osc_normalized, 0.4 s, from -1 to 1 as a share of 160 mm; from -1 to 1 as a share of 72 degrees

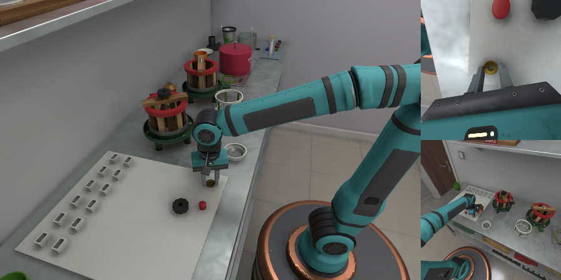R 463 -170 842, 0 0 -100, 99 -14 0, 30. Base. Camera 600 414 1499, -18 -76 -62, -97 25 -2

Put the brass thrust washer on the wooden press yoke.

[-0.004, -0.032, 0.118, 0.000, 0.000, 0.000, 1.00, 0.000, 0.000, 0.000]
